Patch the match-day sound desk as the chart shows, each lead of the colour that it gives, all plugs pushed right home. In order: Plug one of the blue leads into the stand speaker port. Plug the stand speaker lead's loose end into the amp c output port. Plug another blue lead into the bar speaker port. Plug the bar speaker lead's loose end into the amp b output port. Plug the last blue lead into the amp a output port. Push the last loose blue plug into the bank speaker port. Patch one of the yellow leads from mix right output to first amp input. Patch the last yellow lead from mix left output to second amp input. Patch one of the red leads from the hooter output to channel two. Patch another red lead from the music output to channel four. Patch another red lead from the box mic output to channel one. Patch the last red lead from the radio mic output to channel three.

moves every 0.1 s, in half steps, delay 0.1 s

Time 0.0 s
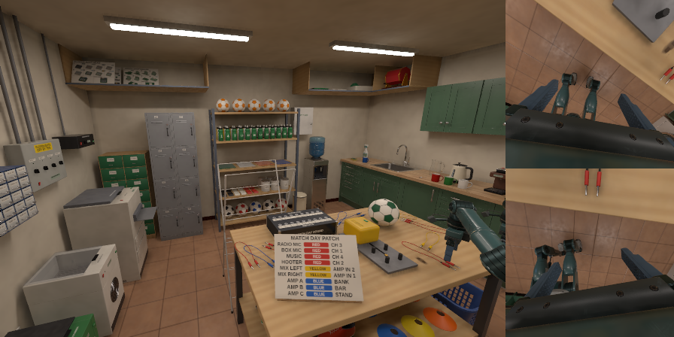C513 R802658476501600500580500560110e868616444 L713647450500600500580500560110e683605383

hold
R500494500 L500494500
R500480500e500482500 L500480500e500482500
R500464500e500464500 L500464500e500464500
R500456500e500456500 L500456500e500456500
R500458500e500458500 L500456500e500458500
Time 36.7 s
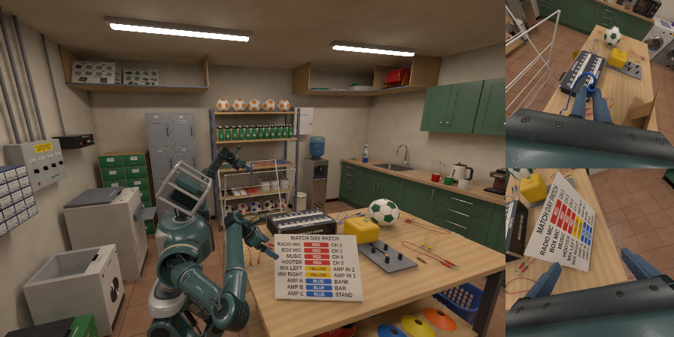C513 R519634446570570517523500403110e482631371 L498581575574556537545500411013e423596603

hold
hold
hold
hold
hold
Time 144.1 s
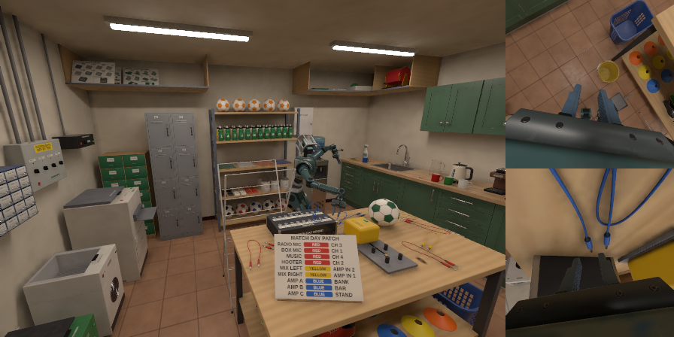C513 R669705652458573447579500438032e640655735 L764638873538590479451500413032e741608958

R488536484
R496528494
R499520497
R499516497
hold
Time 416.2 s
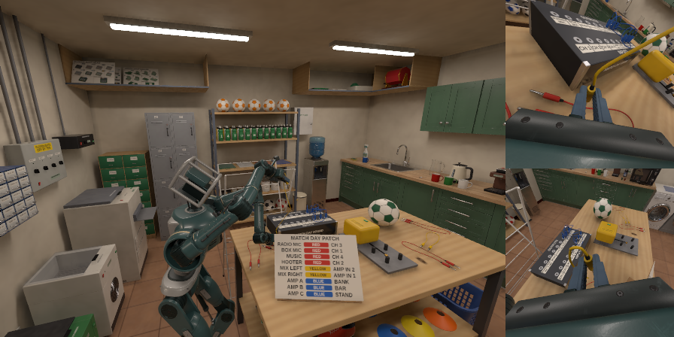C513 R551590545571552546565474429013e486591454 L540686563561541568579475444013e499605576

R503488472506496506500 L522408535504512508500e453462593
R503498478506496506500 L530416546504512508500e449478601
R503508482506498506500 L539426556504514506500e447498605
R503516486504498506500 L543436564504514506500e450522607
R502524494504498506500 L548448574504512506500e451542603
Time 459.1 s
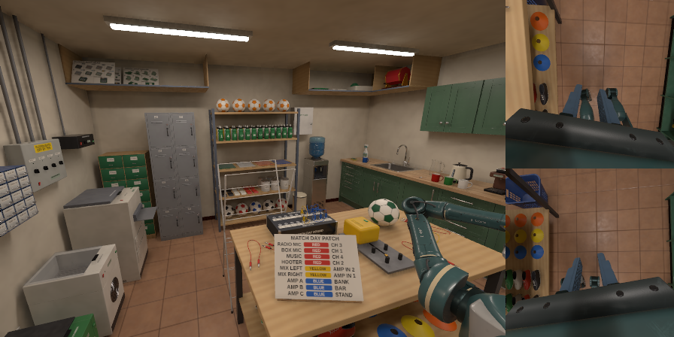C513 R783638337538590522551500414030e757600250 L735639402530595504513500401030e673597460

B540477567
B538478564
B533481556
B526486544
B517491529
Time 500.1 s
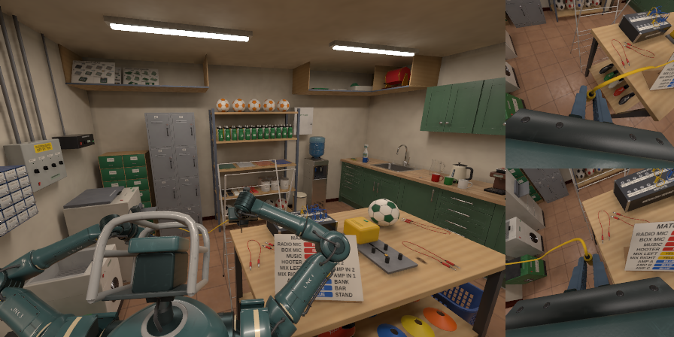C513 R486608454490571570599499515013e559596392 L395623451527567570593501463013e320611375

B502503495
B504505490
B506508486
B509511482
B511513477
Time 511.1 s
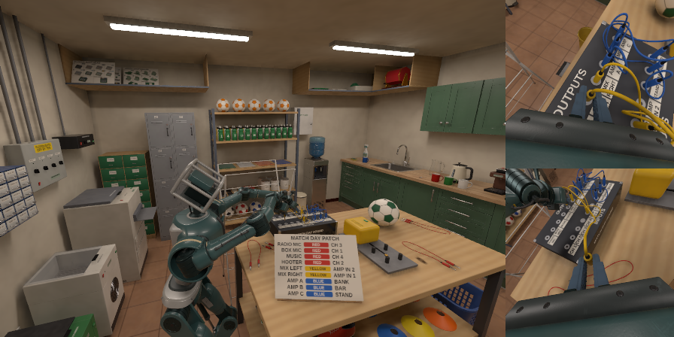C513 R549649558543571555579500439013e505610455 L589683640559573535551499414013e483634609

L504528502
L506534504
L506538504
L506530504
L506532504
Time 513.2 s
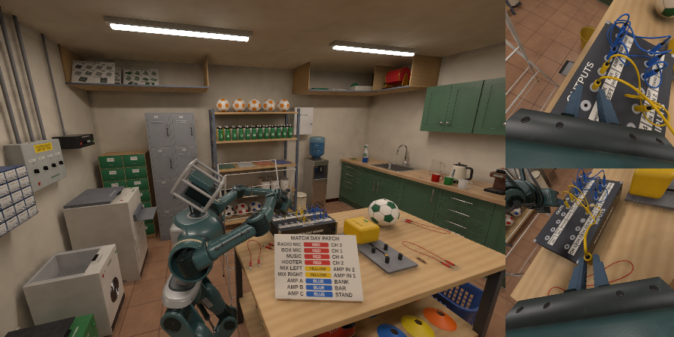C513 R549649558543572555579500439013e505610455 L576674638558574534551499414027e467628618

L431446445478506538500
L431448431478506538500
L431446425482504530500
L431446423490500516500
L431444425498496504500
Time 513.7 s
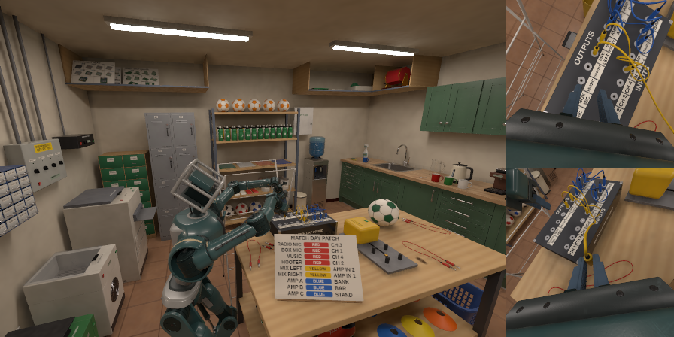C513 R549649558543572555579500439013e505610455 L557658622537591519548499412030e462623619

L433444425502496498500
L433444425502496496500
L433444425502496496500
L433444425502496498500
L435446427502494498500
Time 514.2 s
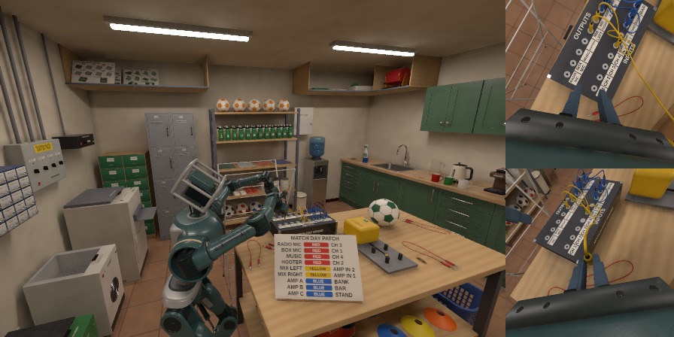C513 R549649558543572555579500439013e505610455 L538643602539589522551499414030e454622622

L437448429502496496500e494472494
L437446429502496496500
L435448427502496498500
L441468419502504502500
L449496415502512508500
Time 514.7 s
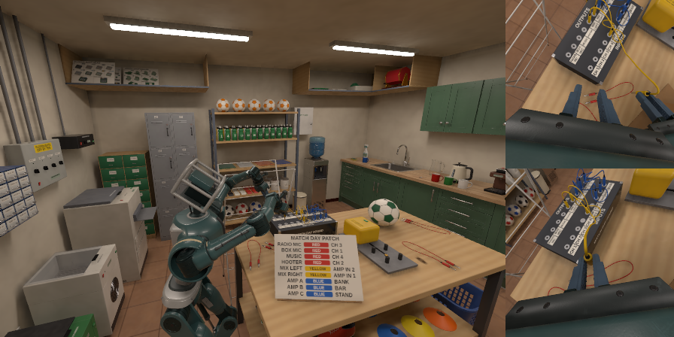C513 R549649558543572555579500439013e505610455 L520629582541587526555499416030e455614619

L459530410502524516500
L467556404500532522500e530476480
L471570402498536524500e534476476
L471576400498540524500
L471576400496542524500
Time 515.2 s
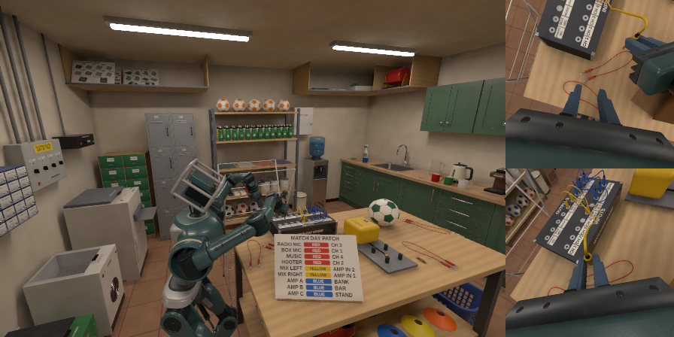C513 R549649558543572555579500439013e505610455 L510641557533593518530507405030e464607613

L471574400496540522500
L471576400494540522500e564488455
L471576400492542520500e565492449
L471572404492542518500
L471568408492538518500
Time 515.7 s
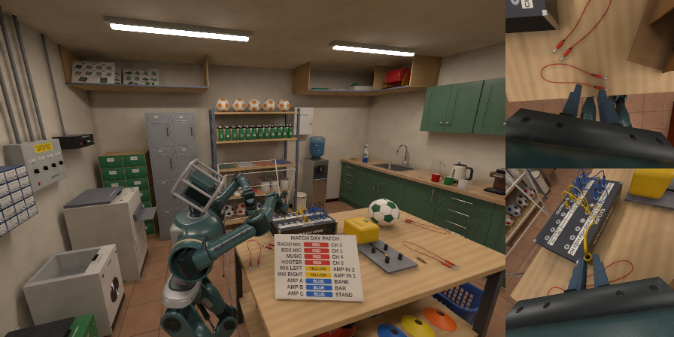C513 R549649558543572555579500439013e505610455 L502662530518598504491506401030e481605600

L479552428492530514500
L486534452494520508500
L492516476496510504500
hold
hold
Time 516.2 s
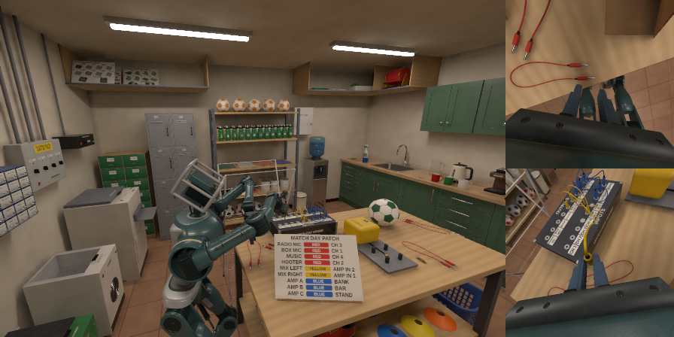C513 R549649558543572555579500439013e505610455 L498671517510599497471500404030e490607593

hold
R502500498 B500500501
R504500494 B500500503
R506500490500502500500 B499499505
R510500486500504500500 B499499508
R512498482500506500500 B499499511
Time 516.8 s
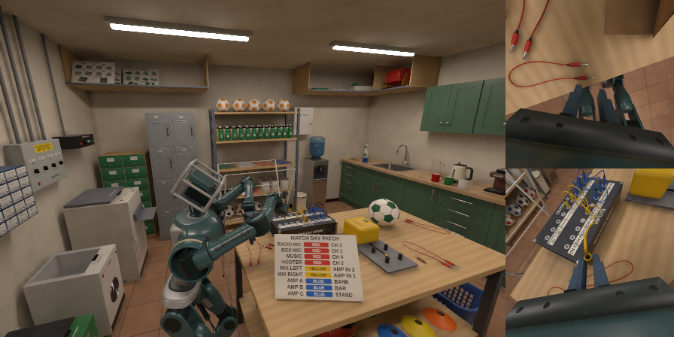C513 R550649558543572555579500439013e505610455 L498671517510599497472500404030e488607594

R515500478500506500500 B499499514
R517502475500506500500 B499499516
R519500471500506500500 B498499518
R520500469500508500500 B498498519
R521500465500508500500 B498498520
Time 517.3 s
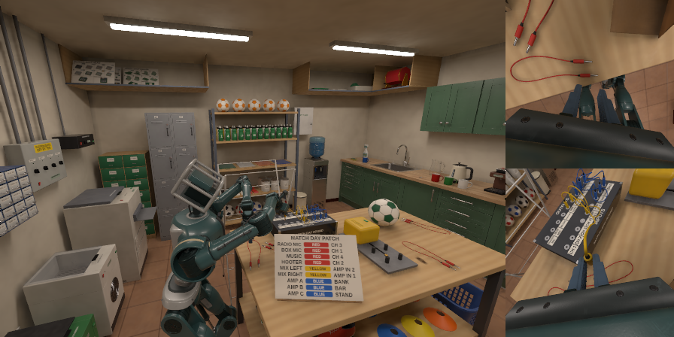C513 R550649558543571555579500439013e508609454 L495671521510599498478500402030e481607597

R523500464500508500500 B498498521
R526500463500510500500 B498498523
R524500465500510500500 B498498523
R523500465498508500500 B498499522
R524500463498508500500 B498499521
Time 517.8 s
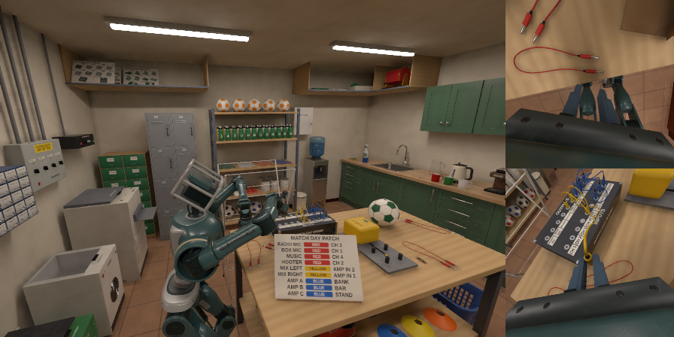C513 R549649558543571555579500439013e511608454 L491671526510599498486500401030e470607601

R522500465500508500500 B498498521
R520498469500508500500 B498498520
R518498471500508500500e500490482 B499498518
R516500475500506500500e500490482 B499499515
R515502479500506500500 B499499513
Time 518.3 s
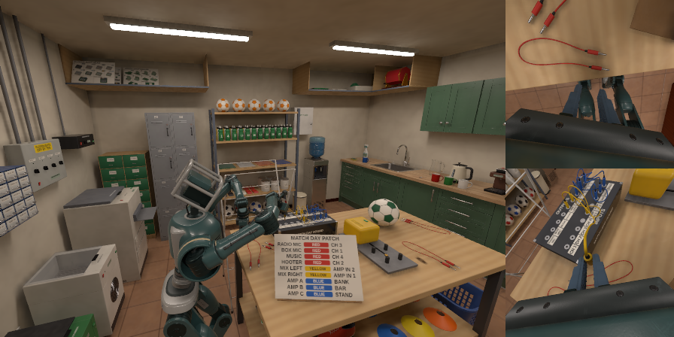C513 R549649558543571555579499439013e514606453 L487671530510599499494500400030e462607603

R513500483 B499499511
R508500486500504500500 B499499509
R507500489 B499500506
hold
R502500499 B500500501
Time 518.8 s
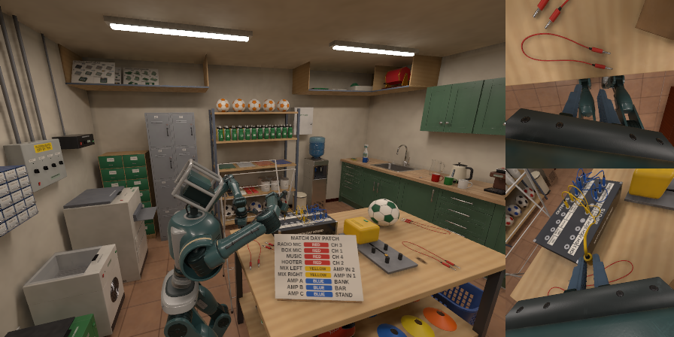C513 R549649558543571555579499439013e515605453 L486671532510599500497500400030e458607604

R503500497 B500500502
R504500493500502500500 B500500503
R503500490 B500501504
R504500487500502500500 B501501506
R507500483500504500500 B501501508
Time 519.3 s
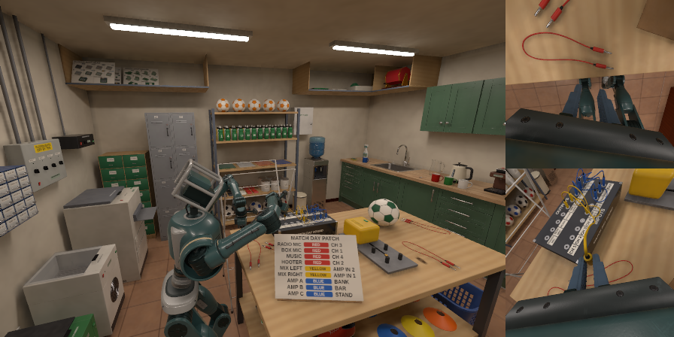C513 R549649558543571555579499439013e516605453 L485671533510599500498500400030e456607604

R510500480500504500500 B500502509
R511500478500504500500 B500502510
R510500474500504500500 B501502512
R512500470500506500500 B501502513
R515500469500506500500 B501503514
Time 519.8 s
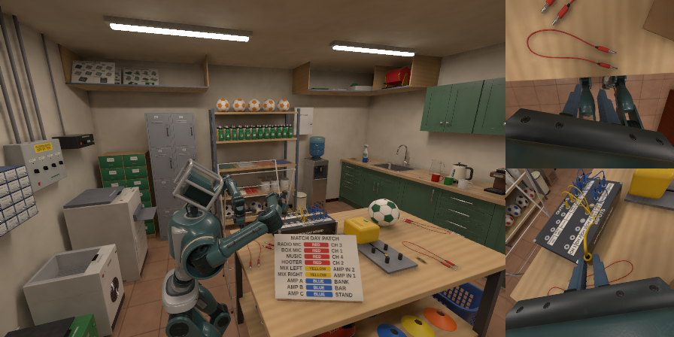C513 R550649558543571555579499439013e518604452 L483671536510599500502500400030e451607607

R514500467500506500500 B501503516
R515500463500506500500 B501503517
R517500459500508500500 B500503518
R518500458499508502500 B501504519
R517500457500508500500 B501504519
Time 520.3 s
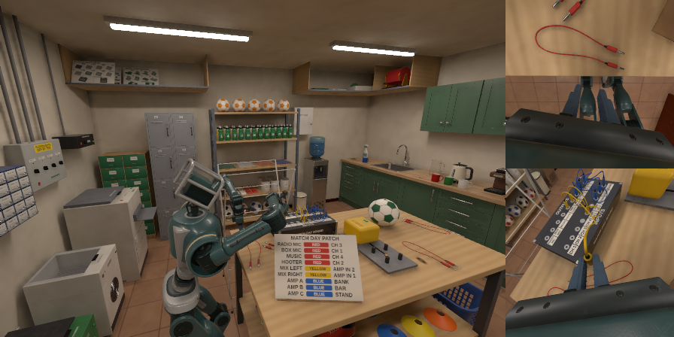C513 R549649558543571555579500439013e522604452 L480671542510599501509500400030e443607611

R519500456500508500500 B501504520
R521500452500508500500e499492462 B501504521
R520500452498508499500 B501504522
R521500452498508499500 B501504523
R521500448499510502500 B501504523
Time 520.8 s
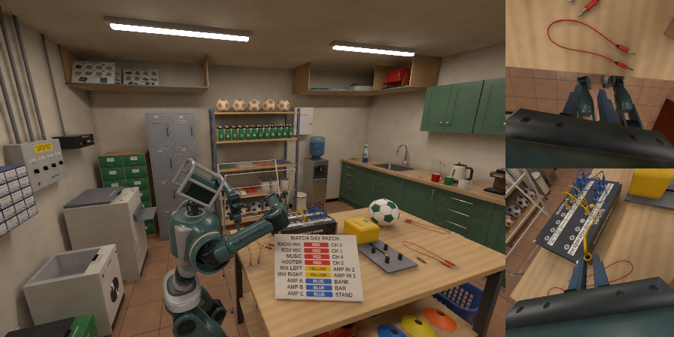C513 R549649558543571555580499439013e525602452 L475671549510599501517500401030e433607614

R523500447499510502500 B501504523
R522500448500510500500 B501504524
R522500448500510500500 B501505525
R522500448500510500500 B501505524
R521502447500510500500 B501504524
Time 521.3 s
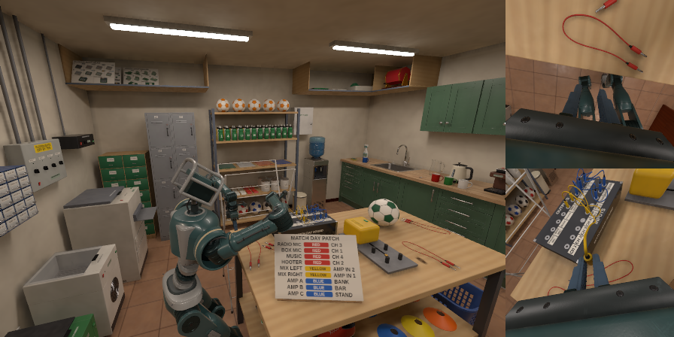C513 R549649558543572555579500439013e529603452 L469671557510599502526500403030e421607618

R523502446500510500500e497500453 B502504524
R524500446500510500500e495498453 B502504524
R521500449500510500500 B501505524
R521500448500510500500 B501505523
R521500449500508500500 B501504523
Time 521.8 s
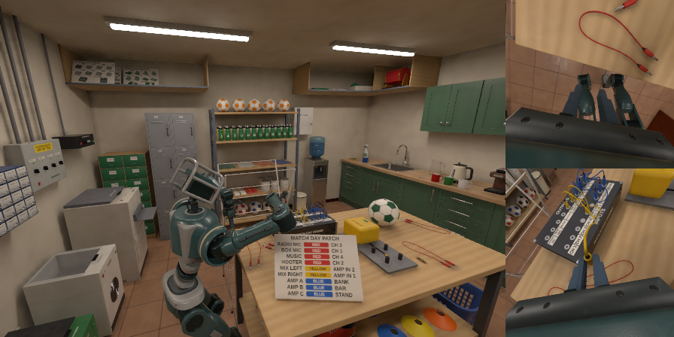C513 R549649558543571555579500439013e532605452 L462671564509599503535500406030e409607620

R523500452500508500500 B501504522
R521500452500508500500 B501504522
R517500455497510500500 B501504521
R518502458497508500500 B501504520
R519502458500508500500 B501504519
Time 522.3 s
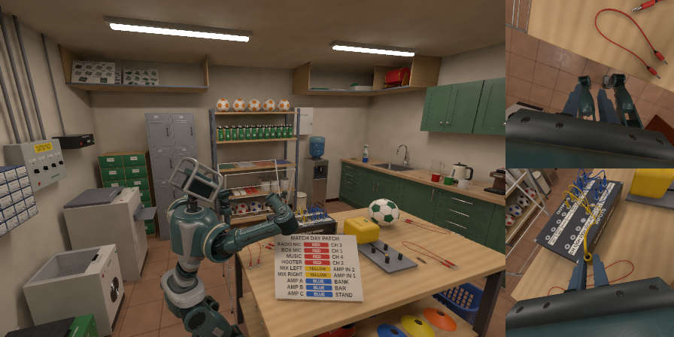C513 R549649558543572555579499439013e535608453 L456671569509599504542500409030e398607621

R517500458500508500500e494506462 B501503519
R516498463500508500500 B501503518
R515500465500506500500 B501503516
R516502468500506500500 B501503515
R513500471500506500500 B500502514
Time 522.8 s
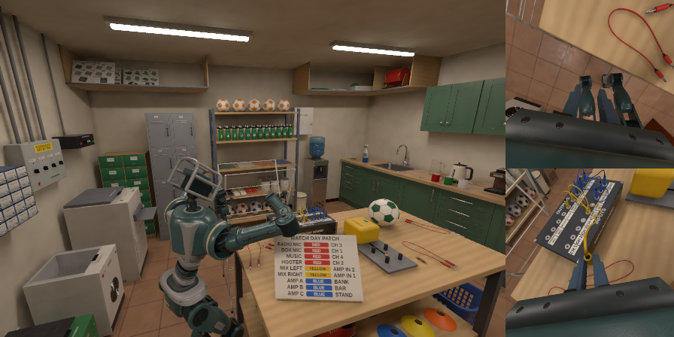C513 R549649559543571555579499439013e536611453 L450671573509599505548500413030e389607621

R511500473500506500500 B500502513
R511500474500504500500 B501502511
R510500478500504500500 B501502510
R508500482 B500502508
R507500486500502500500 B500501507
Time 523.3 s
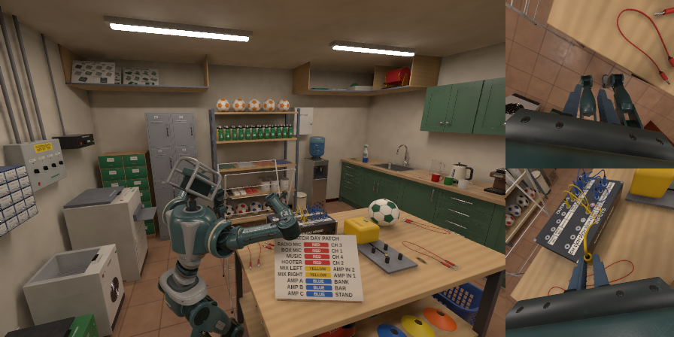C513 R549649559543571555579500439013e537614453 L446671576509599505552500415030e383607621

R505498488500502500500 B500501506
R505500490 B500501504
B500501502
R500500497
hold
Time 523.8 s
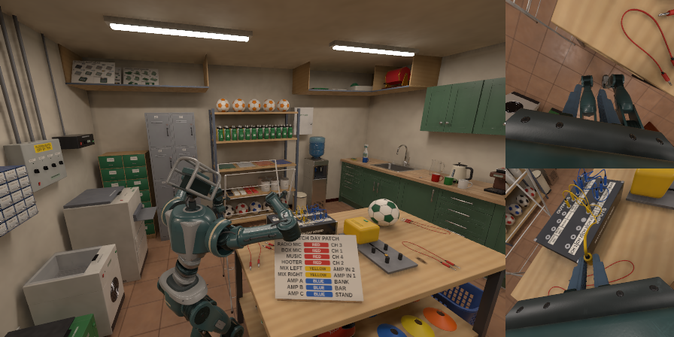C513 R549649559543571556580500440013e537615453 L445671577509599505554500416030e381607620

R500500500
hold
hold
B501501504
B504504517
B508508534
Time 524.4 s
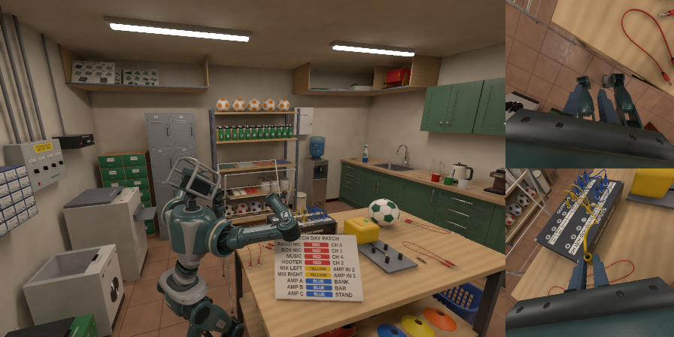C513 R549649560542571556580500440013e538615457 L444671577508599506555500416030e379607621

B511512549
B512513555
B511513552
B508510541
B505506525
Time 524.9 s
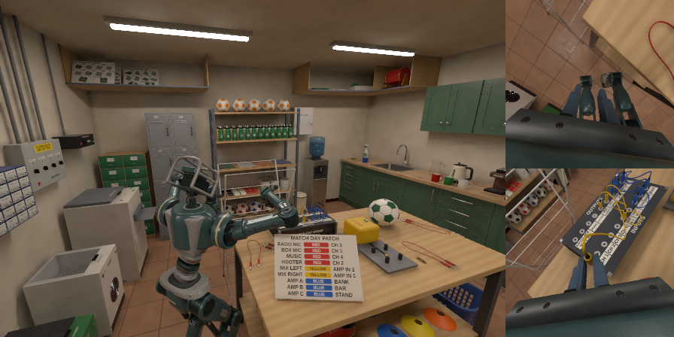C513 R534649592531572563590499456013e543615489 L428672590507599507569500428030e356607620

hold
R503500496
hold
hold
hold
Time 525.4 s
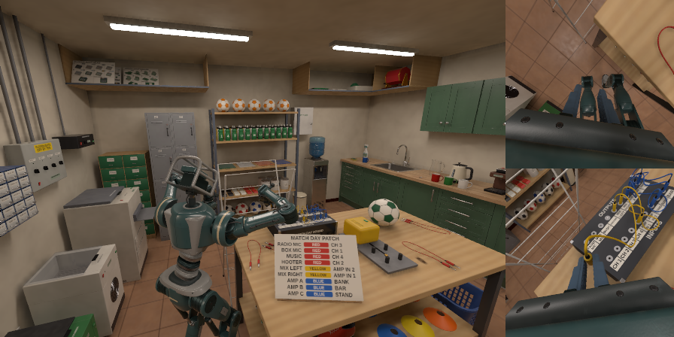C513 R532649596529571564591500459013e543615491 L426671591507599507571500429030e355607620

hold
hold
hold
hold
R512502498500504500500
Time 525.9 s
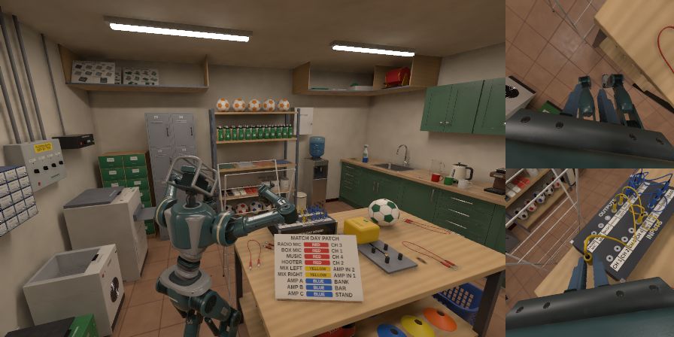C513 R532649597529571564591500459013e543615491 L426671591507599507571500429030e355607620

R529502496498508501500
R552504491498514501500
R574506486499520503500
R591508484497526504500
R600510484496528502500
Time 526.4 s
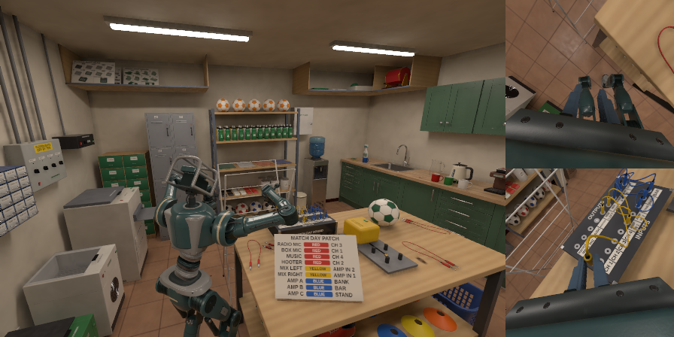C513 R545650594536573558585500447013e544618489 L426671591507599507571500429030e355607620

R598510485498528501500e501504497
R594508485498528501500e500498500
R595506484498528501500e500498504
R597510483497528499500
R599508482499528498500
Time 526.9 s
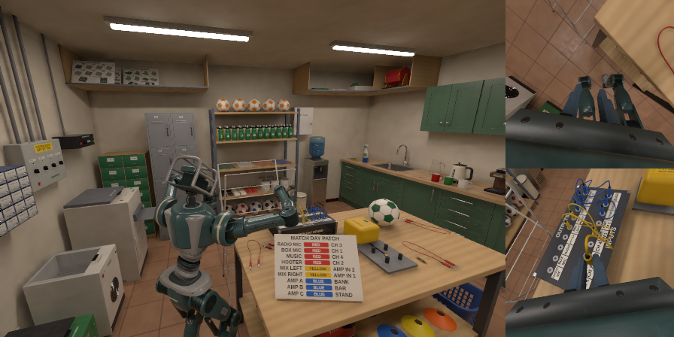C513 R572653590549575545568500427013e544618490 L426672591507599507571500429030e355607620

R599508482501528497500
R597508483501528497500
R596508489501528497500
R583504504503528496500
R564502523503528496500
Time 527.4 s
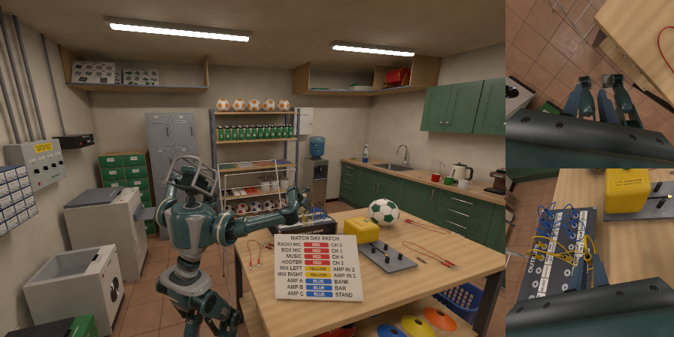C513 R599655586560574531546499411013e544618498 L426671591507599507571500429030e355607620

R537500550503524496500e487480588
R516498575501518497500
R501502585501510497500
R493512587501506497500
R492526581
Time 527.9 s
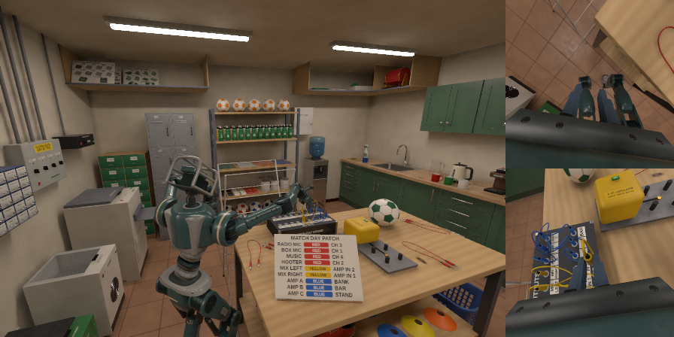C513 R607656603567572520530499404013e539617525 L426671591507599507571500429030e355607620

R493540569
R496552549
R497556529
R498548513
R500532504
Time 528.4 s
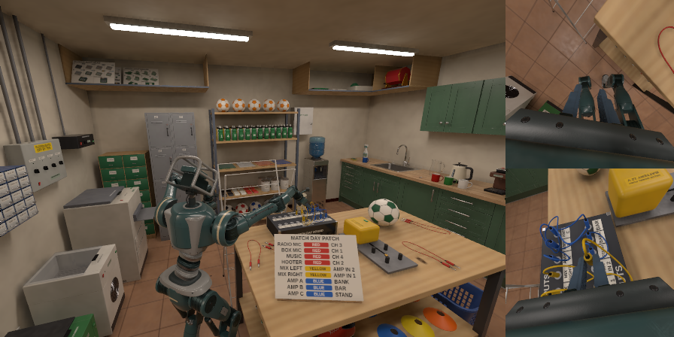C513 R605669616567571520529500404013e534625538 L426671591507599507571500429030e355607620

R498516501
hold
R500500500
hold
hold
